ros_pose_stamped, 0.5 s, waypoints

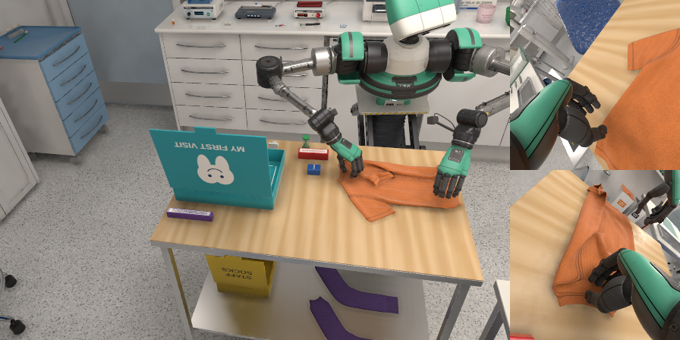R 448 -225 816, 1 1 -100, 33 94 1, 14, tips 15 32 124, 20 62 125, 4 62 125, -12 62 122, -28 64 110. L 611 29 874, -1 1 -100, -85 52 1, 31, tips 15 -24 124, 21 -70 125, 4 -69 125, -13 -70 122, -28 -72 109. Base. Camera 1619 -419 1739, -78 -9 -62, -7 100 -6
right_pose: {position: {x: 0.4483, y: -0.2246, z: 0.8163}, orientation: {x: 0.170, y: 0.985, z: 0.006, w: 0.002}}
right_gripper: {position: 0.0144}
right_thumb: {thumb_x: 0.0149, thumb_y: 0.0325, thumb_z: 0.1240}
right_index: {index_x: 0.0205, index_y: 0.0619, index_z: 0.1254}
right_middle: {middle_x: 0.0040, middle_y: 0.0619, middle_z: 0.1246}
right_ring: {ring_x: -0.0123, ring_y: 0.0617, ring_z: 0.1215}
right_little: {little_x: -0.0281, little_y: 0.0642, little_z: 0.1096}
left_pose: {position: {x: 0.6111, y: 0.0293, z: 0.8739}, orientation: {x: 0.489, y: -0.872, z: -0.004, w: 0.002}}
left_gripper: {position: 0.0305}
left_thumb: {thumb_x: 0.0152, thumb_y: -0.0240, thumb_z: 0.1243}
left_index: {index_x: 0.0211, index_y: -0.0697, index_z: 0.1254}
left_middle: {middle_x: 0.0038, middle_y: -0.0694, middle_z: 0.1252}
left_ring: {ring_x: -0.0127, ring_y: -0.0700, ring_z: 0.1219}
left_little: {little_x: -0.0277, little_y: -0.0717, little_z: 0.1092}
base: {forward: 0.0000, left: 0.0000, turn_left: 0.000}

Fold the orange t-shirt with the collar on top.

right_pose: {position: {x: 0.4477, y: -0.2390, z: 0.8155}, orientation: {x: 0.170, y: 0.985, z: 0.005, w: 0.001}}
right_gripper: {position: 0.0153}
right_thumb: {thumb_x: 0.0143, thumb_y: 0.0327, thumb_z: 0.1239}
right_index: {index_x: 0.0214, index_y: 0.0608, index_z: 0.1254}
right_middle: {middle_x: 0.0041, middle_y: 0.0619, middle_z: 0.1256}
right_little: {little_x: -0.0280, little_y: 0.0650, little_z: 0.1096}
left_pose: {position: {x: 0.6188, y: 0.0257, z: 0.8713}, orientation: {x: 0.553, y: -0.833, z: -0.003, w: 0.001}}
left_gripper: {position: 0.0306}
left_thumb: {thumb_x: 0.0153, thumb_y: -0.0240, thumb_z: 0.1243}
left_index: {index_x: 0.0211, index_y: -0.0700, index_z: 0.1249}
left_middle: {middle_x: 0.0043, middle_y: -0.0696, middle_z: 0.1252}
left_ring: {ring_x: -0.0127, ring_y: -0.0698, ring_z: 0.1219}
left_little: {little_x: -0.0274, little_y: -0.0713, little_z: 0.1091}
base: {forward: -0.0001, left: 0.0002, turn_left: 0.001}
